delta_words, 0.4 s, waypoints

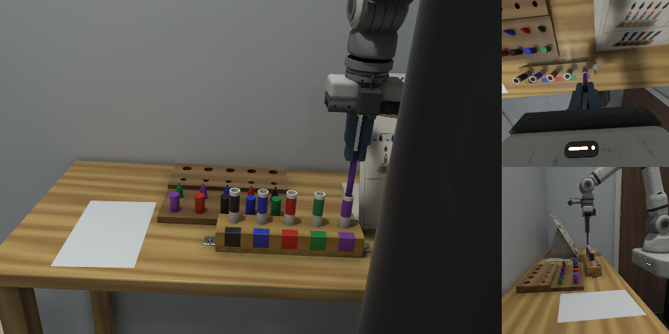R 180 283 668, 0 100 -1, 100 0 -2, 9. Base. Camera 463, 2 43 90, 100 -4 0

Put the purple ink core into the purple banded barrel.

R down 5 close 9
